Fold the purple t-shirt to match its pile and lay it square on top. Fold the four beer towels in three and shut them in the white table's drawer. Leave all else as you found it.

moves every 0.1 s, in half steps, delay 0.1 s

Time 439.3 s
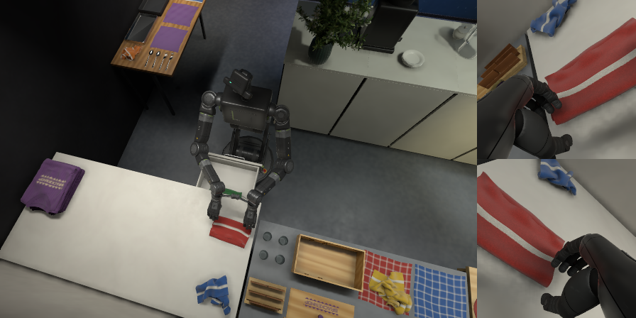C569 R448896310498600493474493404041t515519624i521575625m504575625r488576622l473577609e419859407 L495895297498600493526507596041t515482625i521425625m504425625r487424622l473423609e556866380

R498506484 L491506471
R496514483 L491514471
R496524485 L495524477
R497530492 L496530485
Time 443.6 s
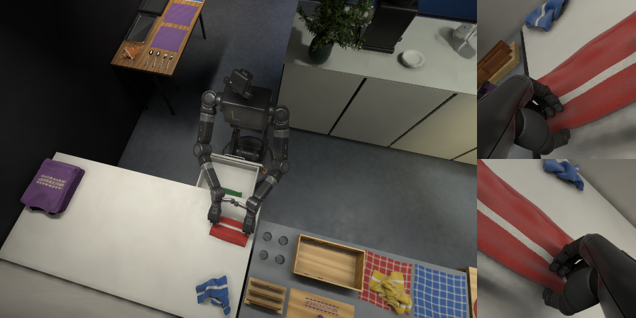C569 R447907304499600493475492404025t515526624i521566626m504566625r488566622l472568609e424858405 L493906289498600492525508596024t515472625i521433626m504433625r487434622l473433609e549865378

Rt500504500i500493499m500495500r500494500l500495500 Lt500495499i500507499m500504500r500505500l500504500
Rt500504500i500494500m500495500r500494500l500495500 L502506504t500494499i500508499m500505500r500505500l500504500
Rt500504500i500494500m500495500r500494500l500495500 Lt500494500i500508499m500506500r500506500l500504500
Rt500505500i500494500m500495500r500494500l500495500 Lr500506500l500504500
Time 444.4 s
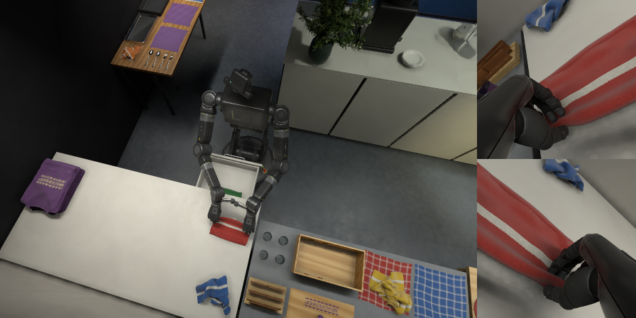C569 R447907304499600493475492404012t515531626i521559626m504558626r488551622l472555609e424858405 L493906289498600492525508596012t514468625i521440626m504442626r487447622l473443609e548865378

R500504504t500506498i500496499m500498499r500500499l501497500 L502506502t503471489i499516495m500506496
Rt501520494i499489497m500494497r500501500l501500500 Lt505464483i499520492m501509495
Rt503532488i499483494m500491496
Rt504539481i498479491m501489494 Ll500501500
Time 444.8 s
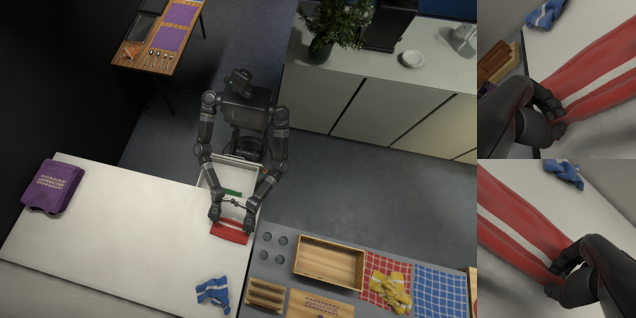C569 R447906304499600493475493404006t515535625i521557626m504556626r488549622l473551609e424858405 L493906289498600493525508596004t515461624i523443625m504442625r487448621l473445609e548865378

Lr500501500
Rt505535482 Li496519492
Rm500489495
R498504504 Lt504468484
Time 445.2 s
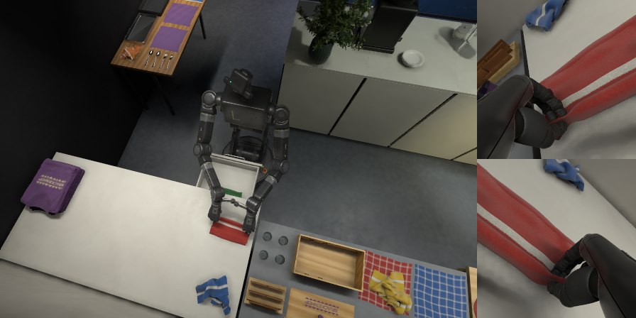C569 R447906304499600493475493403003t513538624i517557625m504556625r488550622l473552610e425858405 L493906289498600493525508596003t515461624i522443626m505442625r487448621l473446609e548865378

Lm500511495l500501500
Rl500499500
Li498520491r500501500
hold
hold
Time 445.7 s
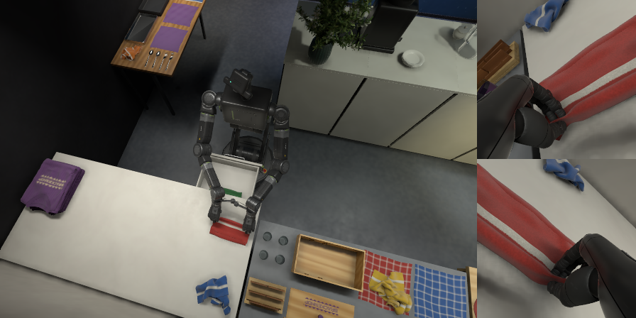C569 R447906304499600493475493403003t513538624i516557625m503556626r488550622l473551610e424858405 L493906289498600493525508596003t514461623i519443626m504442625r487449621l473447609e548865378

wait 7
R498506504
hold
hold
R498500504 L504502502500500500500
R498494504500502502500 L504494504
R497484506498502502500 L503486506498500500500
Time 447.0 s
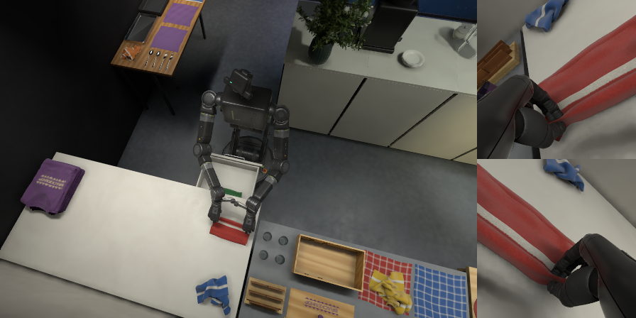C569 R447906305499600493475493404003t513538624i516557625m503556626r488550622l473551610e424858405 L493906289498600493526508596003t513461623i516443625m504442625r487449621l473447609e548865378

R497476510498502502500 L503476508496500500500
R499464512496502502500 L503466512496500500500
R498458514496500502500 L502458514496500502500
R498452516494500503500 L504452519496500502500
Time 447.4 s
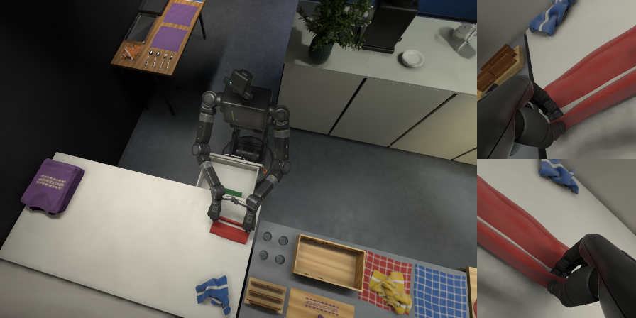C569 R447901306497600490474490404003t513539624i516557625m503556626r488550622l473551610e422859406 L493901291498600490526510596003t513461623i516443625m504442625r487449621l473447609e551866379

R498448518 L504448521494500501500
R499446524496500502500 L503446525
R501446528496500502500 L503448529496500502500
R500450532496500502500 L502448534496500502500
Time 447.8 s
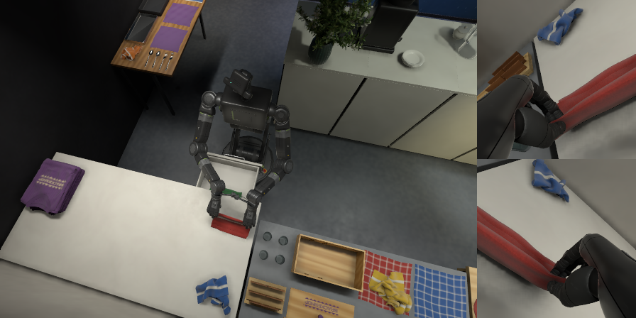C569 R447890310496599487474486404003t513539624i516557625m503556626r488550622l473551610e417859408 L494891295496599487526514596003t513461623i516443625m504442625r487449621l473447609e555866380

R500454532496500502500 L504454537496500500500
R500462536496500500500e475498511 L502462538496500500500
R498470538 L499470540
R495476542498500502500 L497474544498500502500
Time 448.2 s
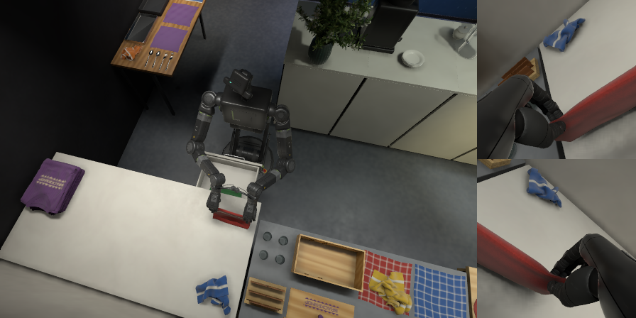C569 R447882316495599483474483405003t513539624i516557625m503556626r488550622l473551610e412859410 L494882302496599483526517595003t513460623i516443625m504442625r487449621l473447609e558867381

R493480545498500502500 L495478548496500502500
R490482551 L492480553
R488482553498500500500 L490482555498500500500
R486484555 L487486557e505508507
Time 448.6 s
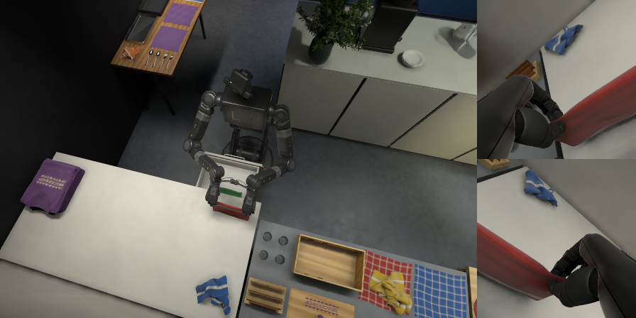C569 R446878326495598482474481405003t513539624i516557625m503556626r488550622l473551610e407861415 L492878312495598481525520595003t513460623i516443625m504442625r487449621l473447609e560870383

R485488557498500502500 L485488557498500500500
R485492557 L485490557
R486494555 L485494557
R486496555 L487498557
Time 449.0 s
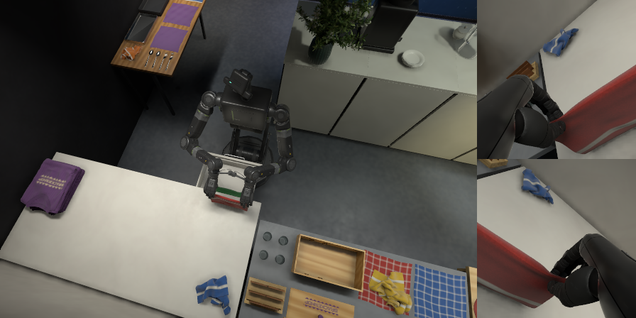C569 R443876337494598480475479406003t513539624i516557625m503556626r488550622l473551610e400864421 L489876324495598480525521594003t513460623i516443625m504442625r487449621l473447609e561872386

R486500555e470506533 L487500557
R486504555e470504535 L487502557
R485506557e472506537 L485506559
R485506557e473508539 L485508559
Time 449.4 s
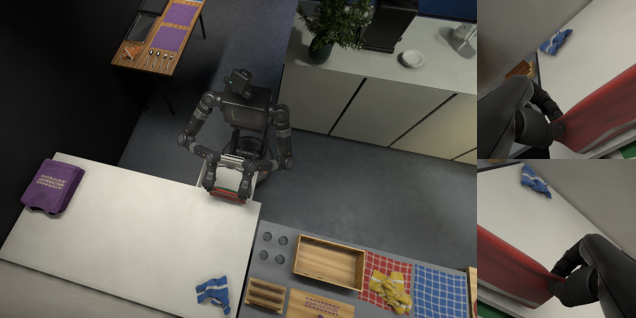C569 R440876348494598480475479406003t513539624i516557625m503556626r488550622l473551610e394865428 L486877336495598480525521594003t513460623i516443625m504442625r487449621l473447609e560875389

R485508557e475508541 L487510557
R488510555e477508542 L488510553
R490512551e479506540 L490512551
R493514547e482506538 L493514547
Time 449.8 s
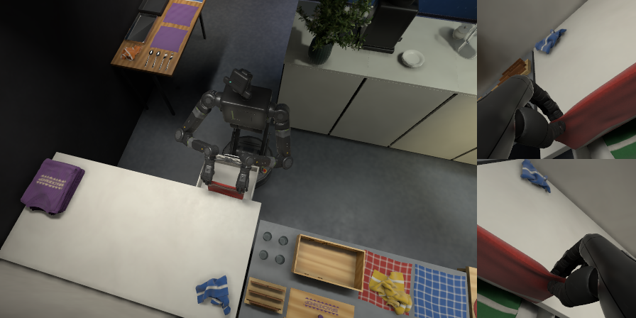C569 R437879360494598480474479406003t513539624i516557625m503556626r488550622l473551610e389867437 L483879347495598480525521595003t513460623i516443625m504442625r487449621l473447609e558879392

R495518544e484506536 L497518544
R499524540 L499524542
R499532540502500498500 L499532540502500500500
R500540538 L500540538
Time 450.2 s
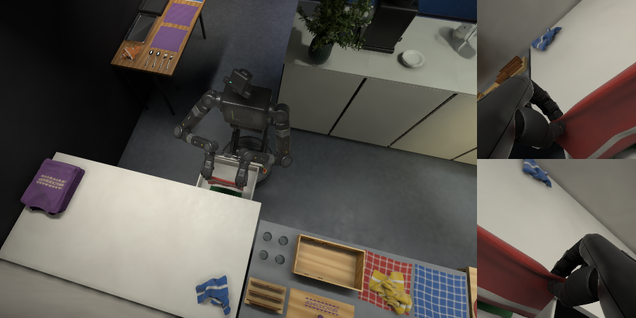C569 R436883369494598481474480405003t513539624i516557625m503556626r488550622l473551610e385868445 L482884356495598480525520595003t513460623i516443625m504442625r487449621l473447609e558883396

R500546534504500498500 L502548534504500498500
R501552528 L503552529
R501552522504500500500 L504552521504500498500
R502552514504502500500 L503552512e520508518
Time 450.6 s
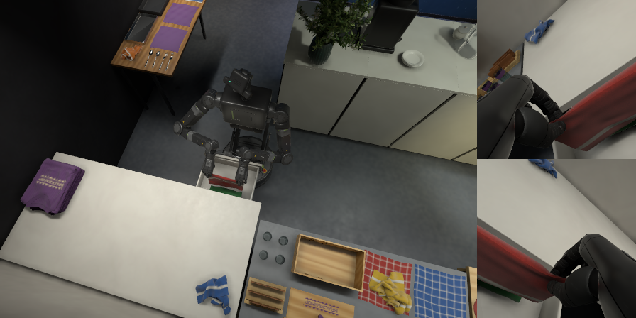C569 R435894375495598483474482405003t513539624i516557625m503556626r488550622l473551610e384871454 L482894363496598482526518595003t514460623i516443625m504442625r487449621l473447609e560887403

R503550508504500498500 L503550506504500498500
R502546504 L504546504
R500540502502500500500e501502512 L502540502504500500500
R502534502502502500500 L502534502
